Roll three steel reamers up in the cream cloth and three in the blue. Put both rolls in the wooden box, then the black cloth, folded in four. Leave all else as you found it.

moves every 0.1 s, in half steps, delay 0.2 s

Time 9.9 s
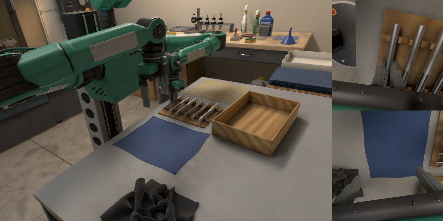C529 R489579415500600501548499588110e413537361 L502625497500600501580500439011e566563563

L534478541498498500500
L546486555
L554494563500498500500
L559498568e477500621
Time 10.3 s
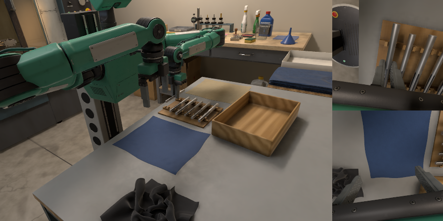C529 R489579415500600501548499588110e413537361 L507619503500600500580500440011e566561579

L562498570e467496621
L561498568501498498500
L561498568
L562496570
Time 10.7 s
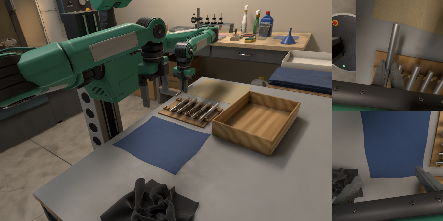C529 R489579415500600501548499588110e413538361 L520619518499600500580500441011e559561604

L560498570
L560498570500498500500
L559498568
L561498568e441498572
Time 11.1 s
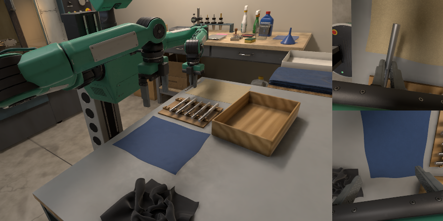C529 R489578415500600501548499588110e413538361 L533619532500600500581500441011e547563627

L554502561501498498500
L548506554
L534518541
L523526529
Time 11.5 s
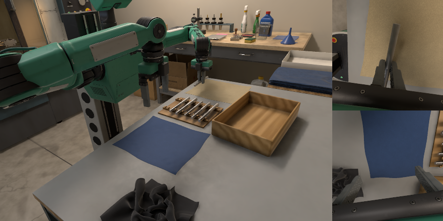C529 R489578416500600500548499588110e413538361 L546620546500600500582500442011e535563640

L512530518
L506528509
L501522506
L501512504
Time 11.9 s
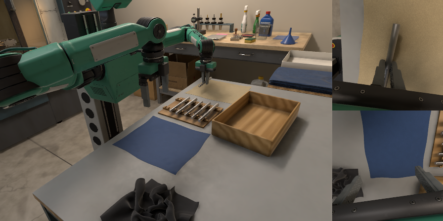C529 R489579415500600500548499588110e413538361 L551626552500600500582500442011e532565643

hold
hold
L498498499
hold
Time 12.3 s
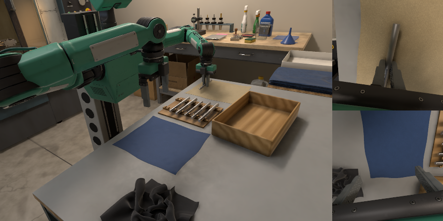C529 R489579416500600500548499588110e413538361 L551628553500600500582500443011e531565643

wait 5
L498498499
hold
L498500500
L498502500
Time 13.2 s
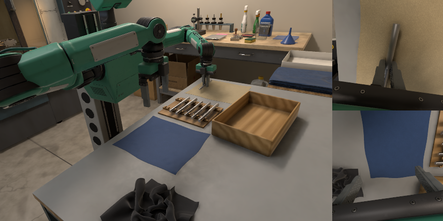C529 R489579415500600500548499588110e413538361 L551629552500600500582500442011e532565643

L498502500
L498502500
L498502500
L498502500
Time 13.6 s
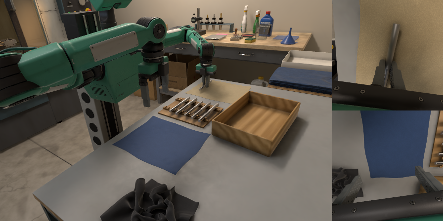C529 R489579415500600500548499588110e413538361 L551629552500600500582500442011e532566643

L498502500
L498502500
L498502499
L498502499
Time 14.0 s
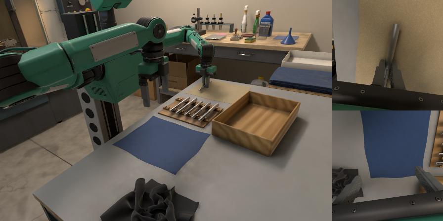C529 R489579415500600500548499588110e413538361 L551631552500600500582500442011e532566643

L498498500
hold
hold
hold
hold
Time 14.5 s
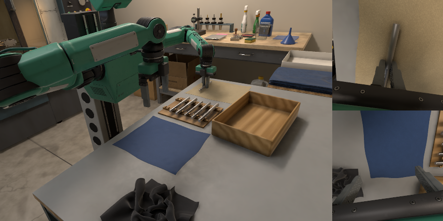C529 R489579415500600500548499588110e413538361 L551631552500600500582500442011e532566643

hold
L498498500500500500510
L498498500500500500507
hold
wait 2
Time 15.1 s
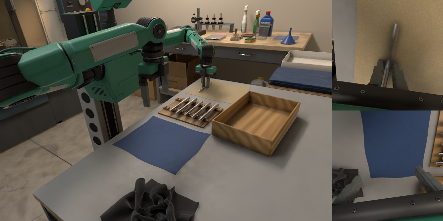C529 R489579415500600500548499588110e413538361 L551631552500600500582500442018e532566643

hold
L500496500
L500492500
L498486500
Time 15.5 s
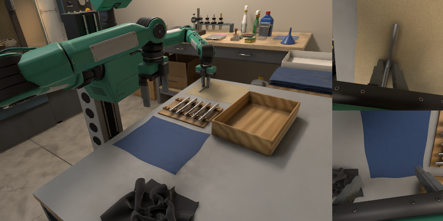C529 R489579415500600500548499588110e413538361 L551630552500600500582500443018e532566643

L496480501
L498470500
L498464500
L498462499
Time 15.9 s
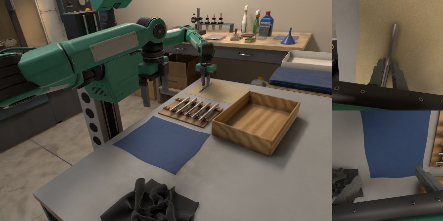C529 R489579415500600500548499588110e413538361 L551625552500600500582500443018e531565643

L498464500
L498472500
L498482500
L498490499
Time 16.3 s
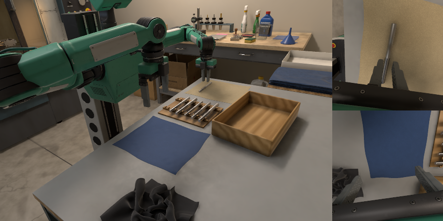C529 R489579415500600500548499588110e413538361 L551619552500600500582500443018e531564643

hold
L498498500
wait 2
L492498494
L486498483
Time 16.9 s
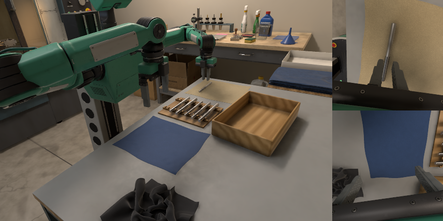C529 R489579415500600500548499588110e413538361 L551618552500600500582500442018e531564643

L478498466
L468498452500500500504
L459498440
L453498433500502500500e557488437
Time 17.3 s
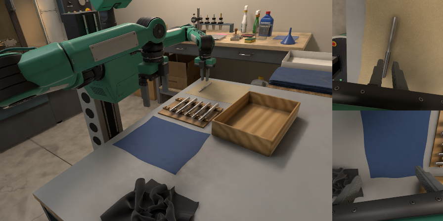C529 R489579416500600500548499588110e413538361 L547618545500600500582500442022e537564638

L450498430e561488426
L450498428498502500504
L450498430
L450500430
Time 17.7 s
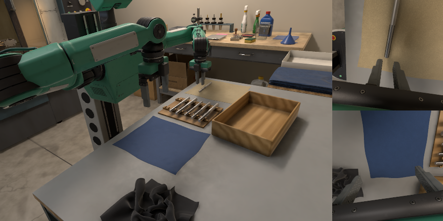C529 R489578415500600500548499588110e413538361 L537618531500600500581500442026e550562623

L450498430
L453498431500502500504e542492400
L453498431e535488397
Re502500500 L451498431e529494397
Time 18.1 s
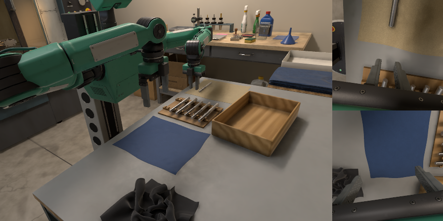C529 R489579415500600500548499588110e413538361 L528618517500600500581500441030e560561601

L451498431e525498397
L453498431498502500503
L457504438
L462506445
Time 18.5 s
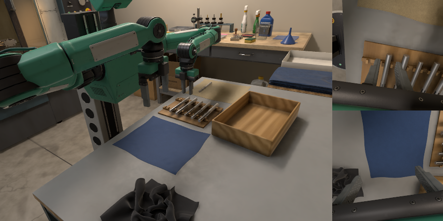C529 R489579415500600500548499588110e413538361 L518618502501600501580500441033e566560578

L472514461
L482520477
L491526490
L495528497
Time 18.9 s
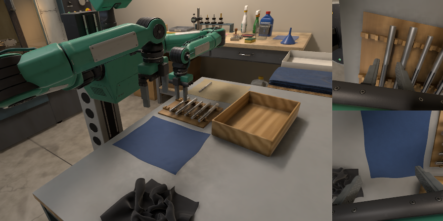C529 R489579415500600501548499588110e413538361 L511620491500600500580500440033e566562565

L498524500
L499520502
L499514502
L500508502
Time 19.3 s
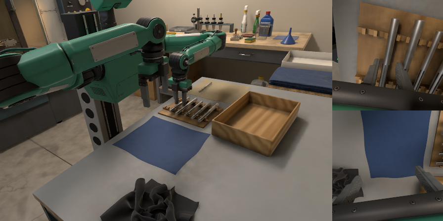C529 R489579415500600501548499588110e413538361 L510626490500600500580500440033e566565563

L500504502
hold
hold
hold
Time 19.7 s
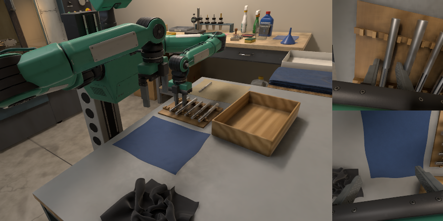C529 R489579415500600501548499588110e413538361 L510628490500600500580500440033e566566564

hold
hold
hold
L501498504
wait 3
L498498500500500500467
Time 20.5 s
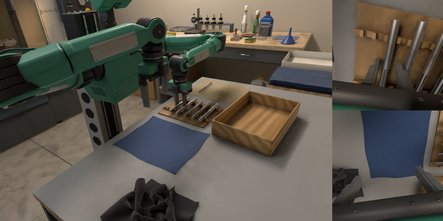C529 R489579415500600501548499588110e413538361 L510628491500600500580500440033e566566564

hold
hold
hold
hold
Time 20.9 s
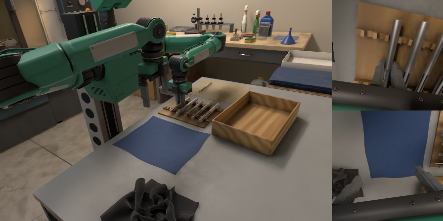C529 R489579415500600501548499588110e413538361 L510628490500600500580500440013e566566564

hold
L500494502
L499488502
L499476502
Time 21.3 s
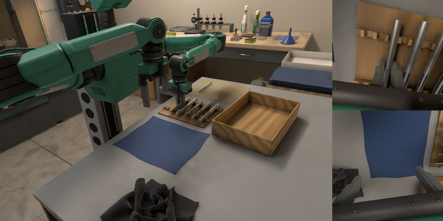C529 R489579415500600501548499588110e413538361 L510628490500600500580500440013e566566564

L499468504
L505466511
L513466522
L530474538e497480558
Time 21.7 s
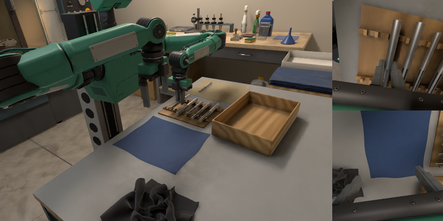C529 R489579415500600501548499588110e413538361 L511622491500600500580500440013e566563565

L542484554
L551492566
L556496571500498500500
L558498572
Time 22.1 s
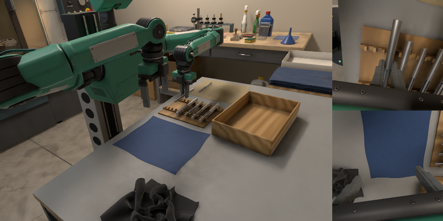C529 R489579415500600501548499588110e413538361 L519619501500600500580500440013e565560582

L558498572
L556498573e463498605
L556498573501498498500
L558498572
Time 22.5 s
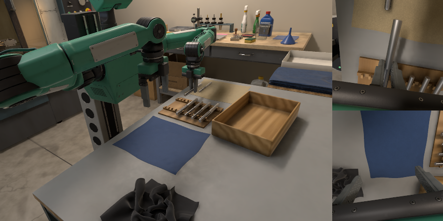C529 R489578415500600501548499588110e413538361 L533619519500600500581500441013e558562606

L558498572500498500500
L558496572500498500500
L556498571
L553500568
